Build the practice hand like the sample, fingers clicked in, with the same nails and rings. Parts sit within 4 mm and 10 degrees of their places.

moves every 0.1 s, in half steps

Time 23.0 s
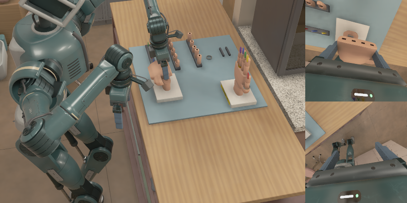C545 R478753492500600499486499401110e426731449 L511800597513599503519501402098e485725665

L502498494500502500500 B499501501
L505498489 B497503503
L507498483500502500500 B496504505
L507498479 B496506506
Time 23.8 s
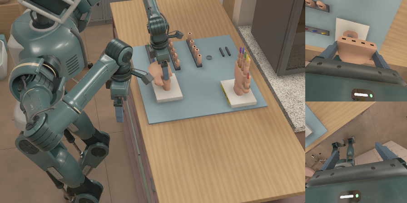C545 R477753499500600499489499401110e427731455 L511800597513599504519501402098e483726664

L517498457500504500500 B492511511
L517498453500504500500e515498454 B491512511
L515498454500506500500e512500455 B490512512
L517498455498506499500e513504455 B490512513
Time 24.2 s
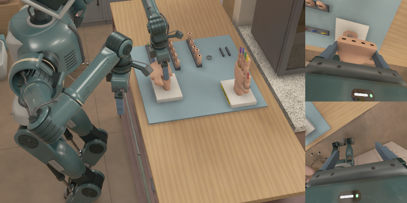C545 R477753508500600499493499400110e428731461 L511800596513599504519501402098e480726663

L519500453498506499500e513506455 B490513513
L520498452500504500500 B490513513
L518498453499504502500 B490513512
L515498454500504500500 B491512512
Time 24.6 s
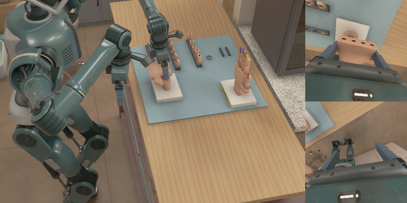C545 R476753517500600499497499400110e429731469 L511800597513599503519501402098e476728662

L516500458500506500500 B491511512
L515500460 B492511511
L514498464498504499500 B492510510
L512498468 B493509508
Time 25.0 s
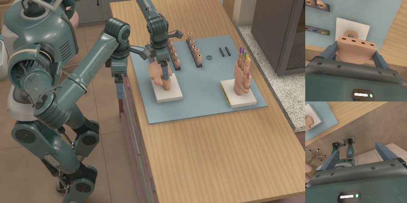C545 R475753525500600499500499400110e430731475 L510800597513599503519501402098e472730662

L512498472500504500500 B494507507
L509498477 B496506506
L508500484 B496505505
L505500489 B497504504
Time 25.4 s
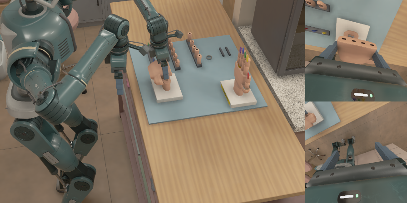C545 R474753529500600499502499400110e430731478 L511800597513599503519501402098e470732661

L502498492
hold
hold
hold
